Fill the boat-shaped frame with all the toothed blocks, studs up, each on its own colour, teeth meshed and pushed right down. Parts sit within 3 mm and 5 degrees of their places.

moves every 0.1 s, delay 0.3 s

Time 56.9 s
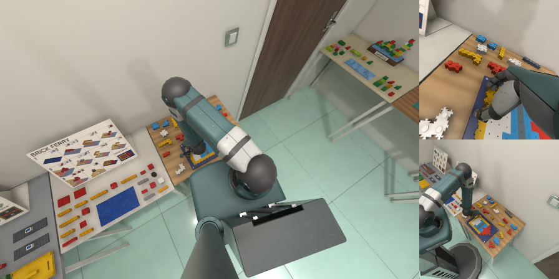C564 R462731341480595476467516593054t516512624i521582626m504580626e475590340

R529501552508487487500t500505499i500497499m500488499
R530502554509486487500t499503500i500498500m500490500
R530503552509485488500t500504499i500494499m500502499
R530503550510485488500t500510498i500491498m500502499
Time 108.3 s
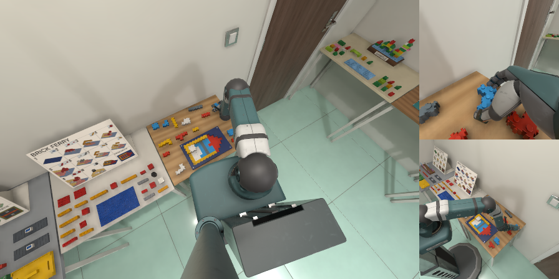C564 R513740437449578536558501581065t515508624i522587625m504588625e527616365

R496498503493468472500
R496498502496469475500t500501500
R496499500499472479500
R496499500501477483500i500499500
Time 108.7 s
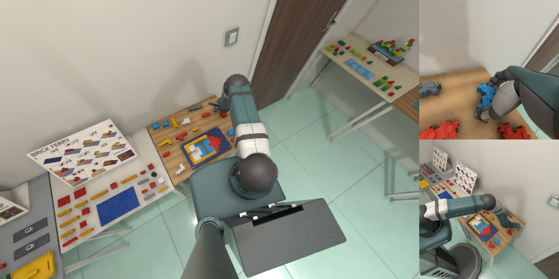C564 R512740437473596508527499596063t515508624i521586625m504587625e525611365

R497499500501486490500
hold
hold
hold
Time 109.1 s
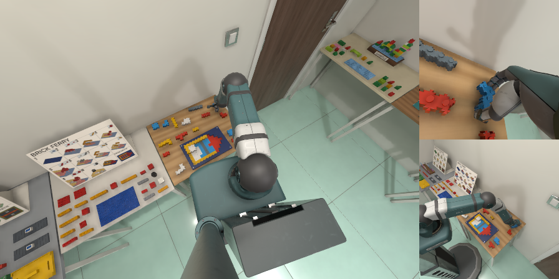C564 R512739437500600502489498599064t515508624i521587625m504587625e523611365

Rt500501500
Rt500501500i499500500
Rt500498500i500502500m500502500
Rt500496500i500504500m500504500
hold
Ri500501500m500501500
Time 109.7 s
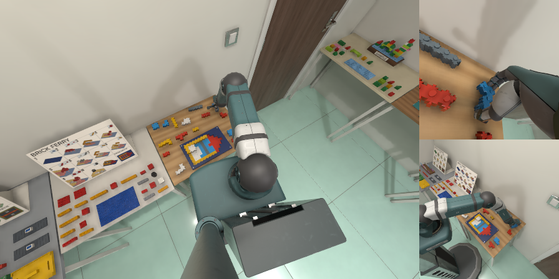C564 R512739437501600502488498599064t515507624i520587625m504587625e523610365

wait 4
Rt501505500i500490500m500492500
hold
Ri500491500m500492500
Rt501506501i501492500m500493500
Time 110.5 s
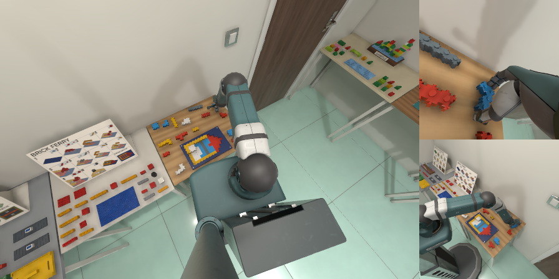C564 R512739437501600502488498599068t515505624i521588625m504588625e523610365

Rt501509501i501492500m501493500
Rt501513501i501492500m501492500
Rt502517500i500491499m501492499
Rt501518499i499491499m501491498
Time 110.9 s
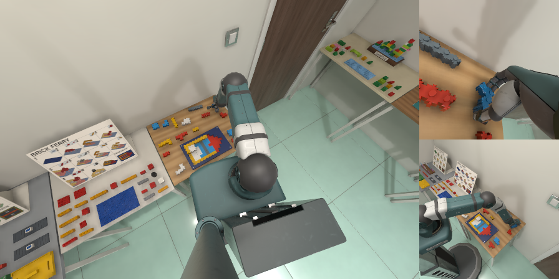C564 R512739437501600502488498599061t516505625i522581626m504580626e523610365

Rt501519499i498490499m500492498
hold
hold
R500492499
R499484495500499500500
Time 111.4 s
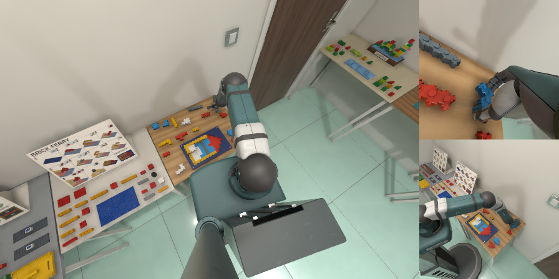C564 R512739437501600502488498599060t516505625i521581626m504580626e523610365

R494479483500498500500
R488480468500497500500
R484483458500496500500
R482488453500495500500
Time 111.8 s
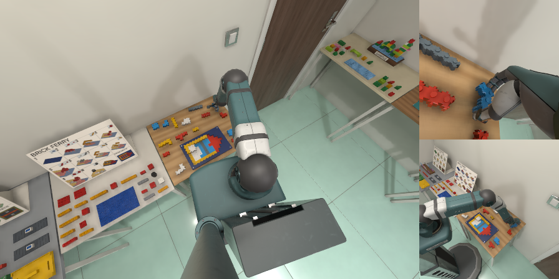C564 R511734434501600502486498599060t516505625i521581626m504580626e522603365

R480492448499495500500
R479495446499494500500
R479497445499493500500
R479500445499493500500
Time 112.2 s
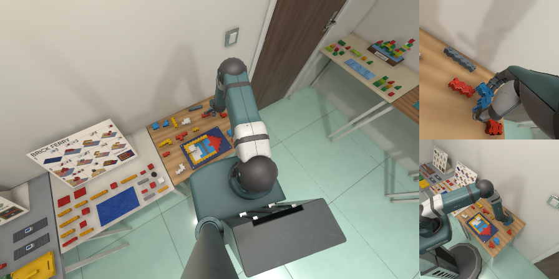C564 R503728415501600502480498598060t516505625i521581626m504580626e517591362

R478501445499492500500
R478501445499491500500
R479502447500491500500
R480504449500491501500
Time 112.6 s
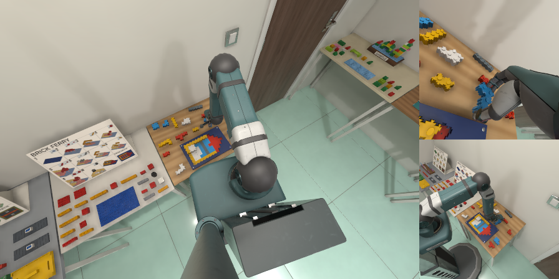C564 R495728392501600502469498595060t516505625i521581626m504580626e509587359

R479506448499490500500
R479506448499489500500
R483505457499490500500
R488504469500493500500
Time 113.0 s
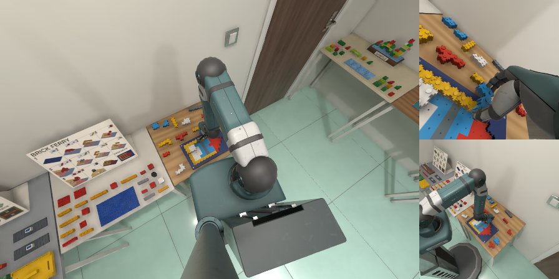C564 R487729370500600502456498590060t516505625i521581626m504580626e497589356

R493502484500496501500
R497501494
R498500499
R499500500499500500500
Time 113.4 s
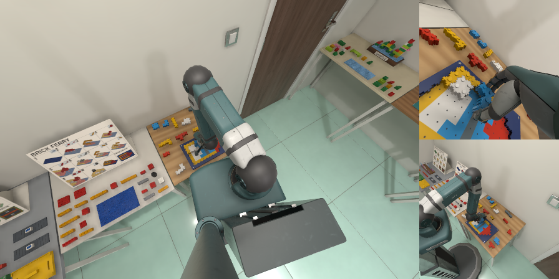C564 R482730356500600502447498585060t516505625i521581626m504580626e489593352

hold
hold
hold
hold
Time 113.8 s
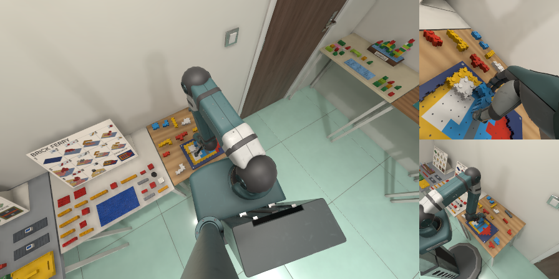C564 R481731356500600501447499585060t516505625i521581626m504580626e489593352

hold
R500503500501499500500
R500507499501498499500
R500507499501498499500
hold
R500501500
R500501501
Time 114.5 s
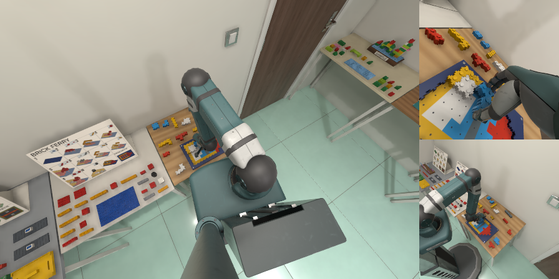C564 R481733356501600502445498584060t516505625i521581626m504580626e488595352

hold
R499501500
R500501499
hold
R501502499
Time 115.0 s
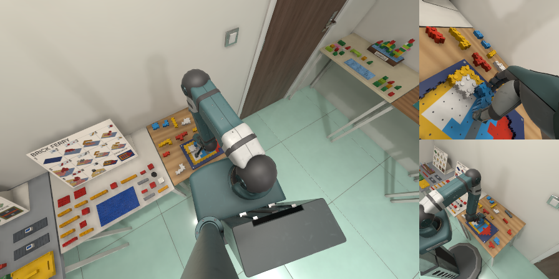C564 R481733356500600503445498583060t517505625i521581626m504580626e488596352

R501502500
R501504500
R500505500
R500505500
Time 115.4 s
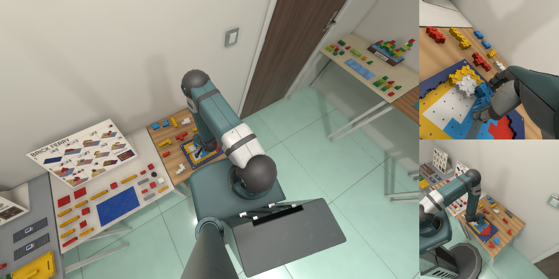C564 R481733356500600503445498583060t517505625i521581625m504580626e488596352

R500506500
hold
hold
hold
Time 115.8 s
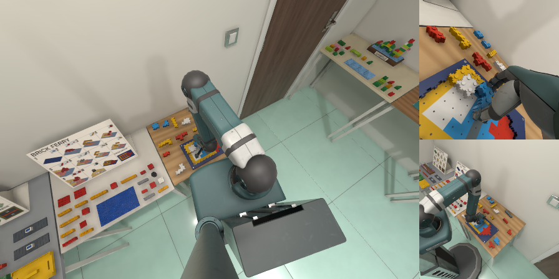C564 R481734356500600503445497583060t517505625i521580625m504579625e488597352

R500499500
R500495500
R500495500
hold
hold
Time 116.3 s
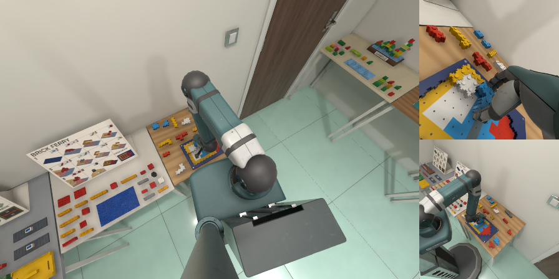C564 R481734356500600503445498583060t517505625i521580625m504580625e488596352

hold
hold
hold
hold
R500501501499500499500
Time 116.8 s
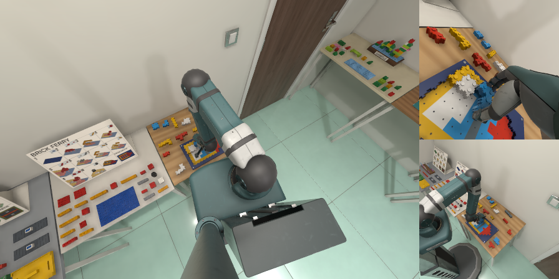C564 R481733356501600503445498583060t517505625i521580626m504580625e488595352

R500501501499499499500
R500501501499499499500
R500501500
R500502500
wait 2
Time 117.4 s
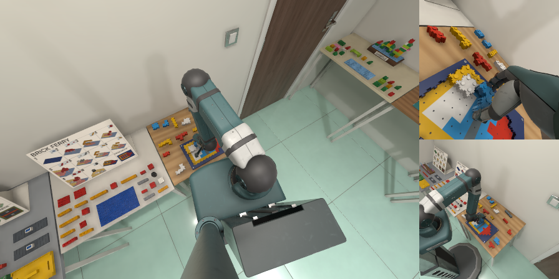C564 R481733356502600501444500583060t517505625i521580626m504580625e488595352

R501500500500499500500
R501500500500501500500
R501501501500502501500
R499501501500500500500
R498500501501498499500
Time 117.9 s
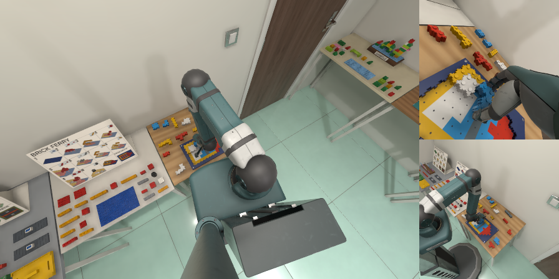C564 R482734356502600501444500583060t517505625i521580626m504580625e488595352

R498500500
R500501499500500500500
R501501498499501501500
R502501499
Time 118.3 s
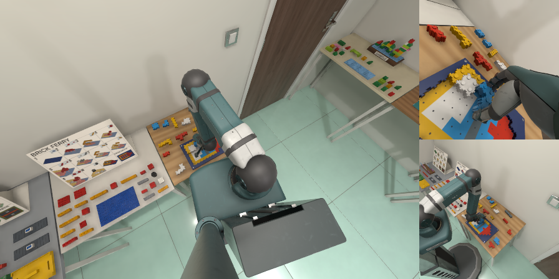C564 R481734356502600502444500583060t517505625i521580626m504580625e488596352

R502501500500500499500
R501501501500499499500
R500501502500500500500
R499502501499502501500
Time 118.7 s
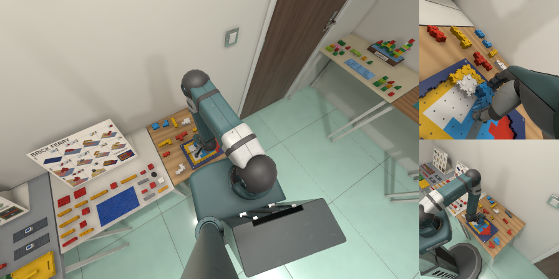C564 R481734356502600502444500583060t517505625i521580626m504580625e488596352

R499503501
R500505500500499500500
R500505500
hold
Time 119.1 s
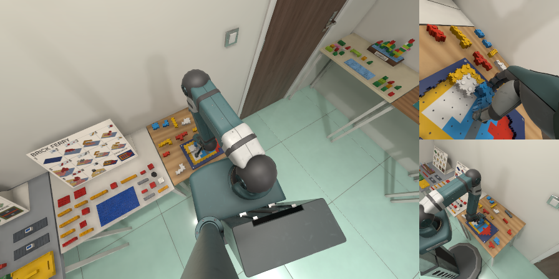C564 R481734356501600501445500584060t516505625i521580625m504579625e488596352

hold
R500499500499500499500
R500495500
R500496500
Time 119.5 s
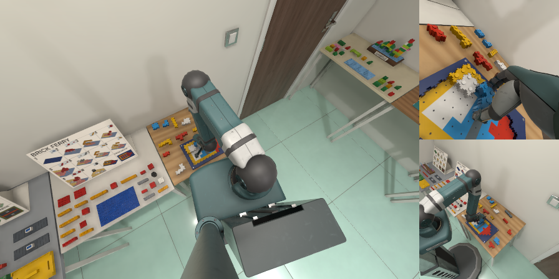C564 R481734356501600502444499583060t516504625i521580625m504579625e488597352

hold
R500499500
hold
hold
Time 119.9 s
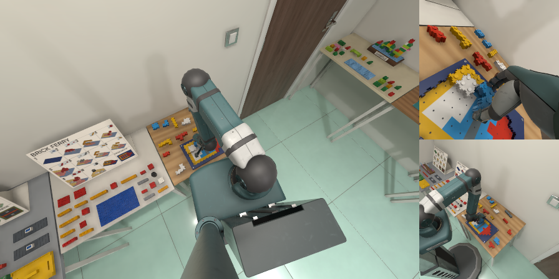C564 R482733356502600501444500583060t517505625i521580626m504580625e488595352

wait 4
R500500500499500500500
R499501501
hold
R500502500
hold
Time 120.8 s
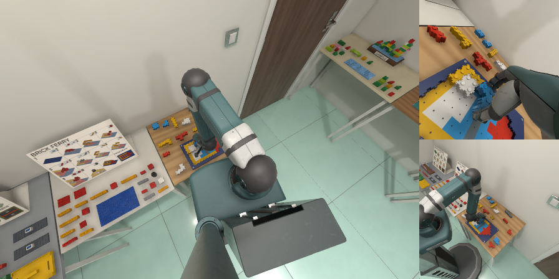C564 R481733356502600501444501583060t517505625i521580626m504580625e488594352

R501501500
hold
R500501501
R499501500
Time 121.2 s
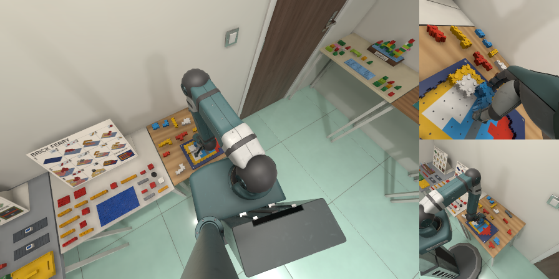C564 R481734356502600501444501583060t517505625i521580626m504580625e488595352

R499500499499501501500
R500500498499500500500
R501501498500499499500
R502501500
R502501501500501500500
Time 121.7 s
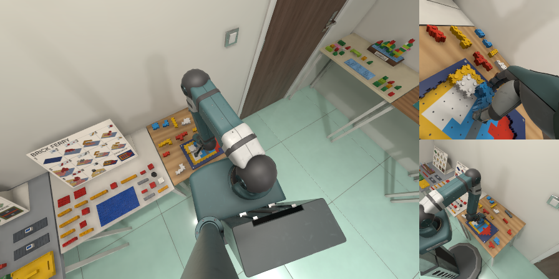C564 R481734356502600500445501584060t517505625i521580626m504580625e488595352

hold
R499501502
R498501501500499500500
R498500501501498499500
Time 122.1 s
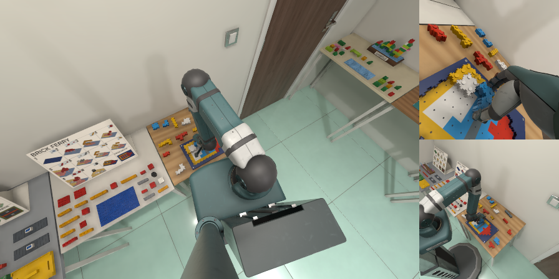C564 R482734356502600500445501583060t517505625i521580626m504579625e488595352

R499500500500500500500
R500501499499502501500
R500502500
R500503501500500500500
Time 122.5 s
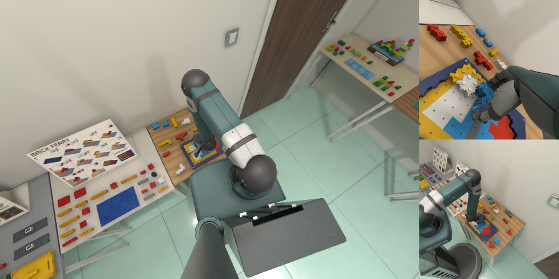C564 R481734356503600501444501583060t517505625i521580626m504579625e488595352

R500502501
hold
Rm500494499
hold
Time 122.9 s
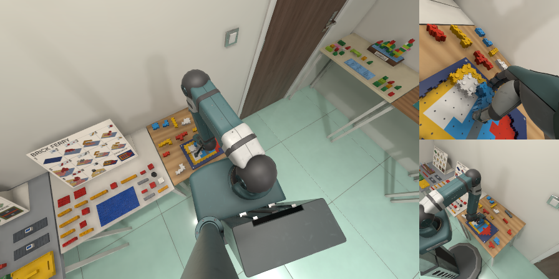C564 R481735356502600500445501583060t517505625i521580626m504579625e488596352

hold
Rt500514500i500493500m500496500
Rt500505500i500498500m500498500
Rt500499500i500501500m500501500
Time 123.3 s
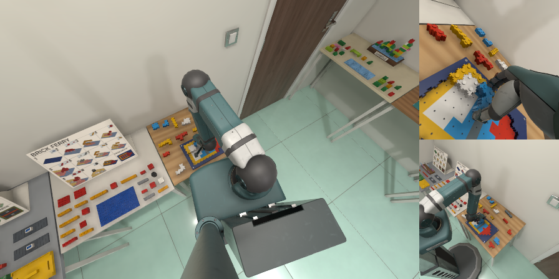C564 R481735356502600500445501583060t517505625i521580626m504579625e488596352

Rt500497500i500503500m500503500
Rt500495500i500505500m500506500
Rt499490500i500516500m500519500
Rt499492500i500518499m500521500
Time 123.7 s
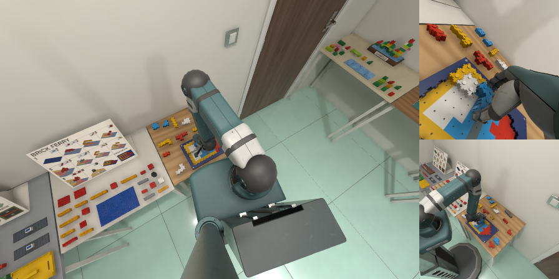C564 R481735356502600500445501583062t517503624i521581626m504579625e488596352

Rt499499500i500513499m500523500
R498499502t499505500i500502499m500523499
R498490502i500497500m500523499
R499480499m500506499
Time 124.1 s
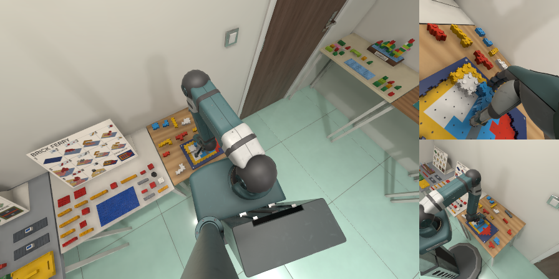C564 R482735356502600500445501584083t516493625i521597626m504585625e488596352

R501480491498499499500m500493501
R501488484495499498500m500489501
R501496481494499497500i500499500
R501499483494499498500
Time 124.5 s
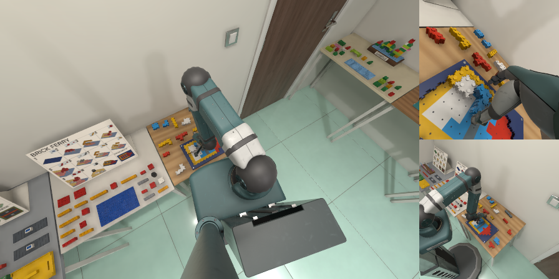C564 R481729355502600500445501583087t515499625i521596625m504606624e488589350

R501503488
R500505496
R499507500
R500508500
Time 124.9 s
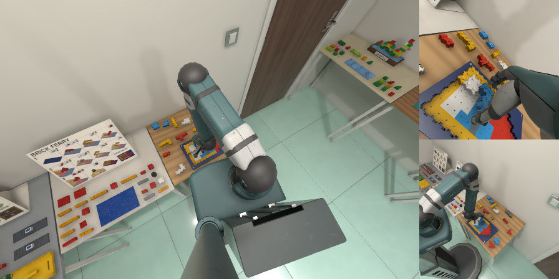C564 R482728348506600492444510582082t515499625i521595625m504596625e486587348

R500509500
R500509500
R500509500
R500509500m500499501
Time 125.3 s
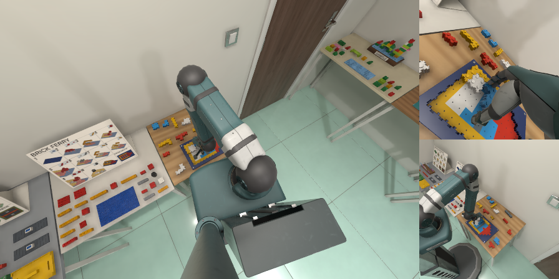C564 R482731348505600492444510582082t515499625i521595625m504596625e486591349

R501509499
R501509499
R501507500
Ri500500501
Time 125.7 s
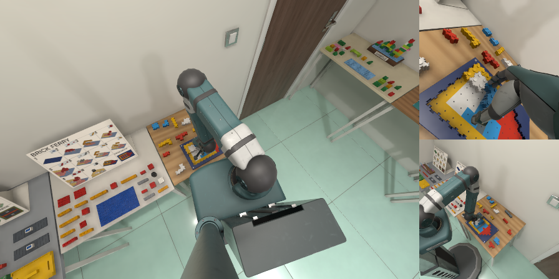C564 R482734348505600492444509582081t515499625i521595625m504596625e485594350

hold
hold
R501497499497500498500t500505500i500496500m500493501
R499490498t500511500i500491500m500487501
